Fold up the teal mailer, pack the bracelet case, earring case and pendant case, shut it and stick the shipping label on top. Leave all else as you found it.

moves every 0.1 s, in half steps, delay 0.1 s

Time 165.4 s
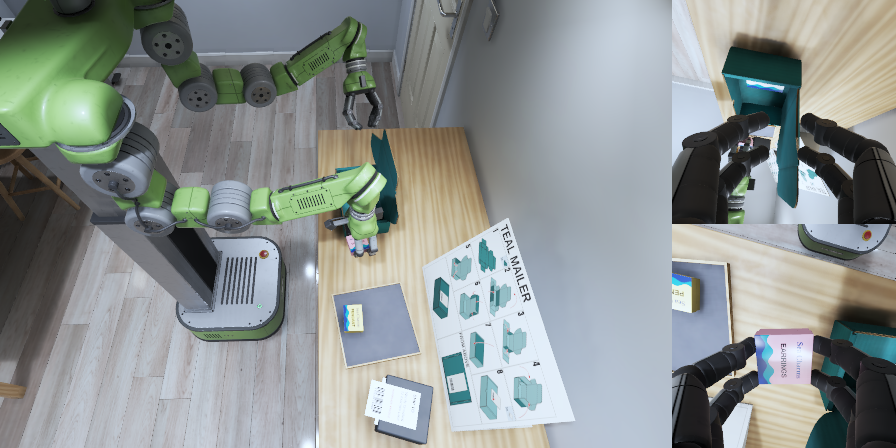C559 R517723369501600499473502596046t518470646i518531646m482531646r482469646e441678366 L524707460517571432596505529028t518522646i518478646m482478646r482522647e443687478

R490500607503512501500
R491500604502512499500
R493502604502512499500
R498508600502512499500
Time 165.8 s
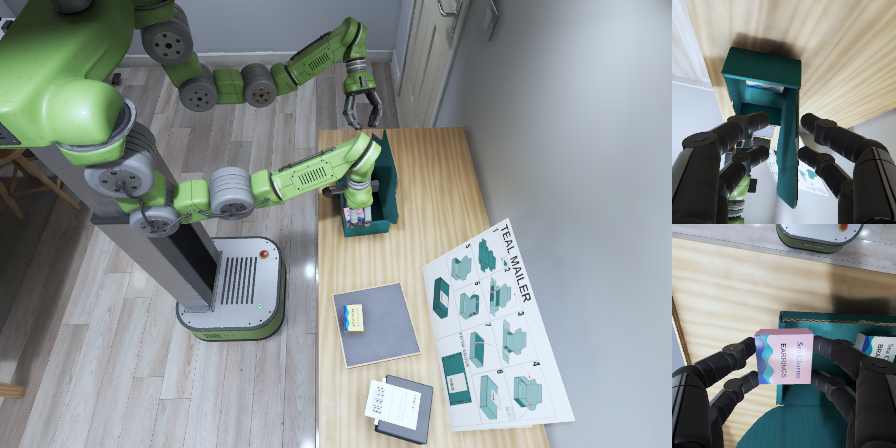C559 R515724389500600499481501598046t518470646i518531646m482531646r482469646e441676374 L524708460517571432596505529028t518522646i518478646m482478646r482522647e443687478

R519532574502508499500
R536558543502504499500
R533584516
R518592502
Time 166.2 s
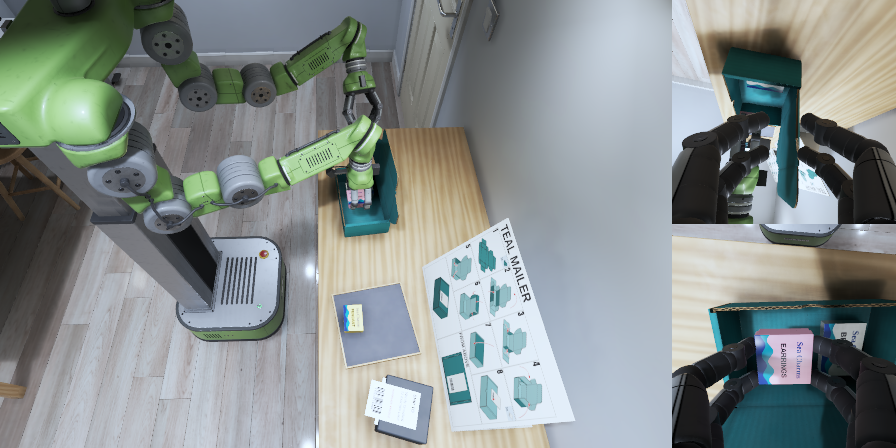C559 R517728407500600499488501599046t518470646i518531646m482531646r482469646e447676381 L523707460517571432596505529028t518522646i518478646m482478646r482522647e443687478

R505570496
R498536494
R496516495
R497514497
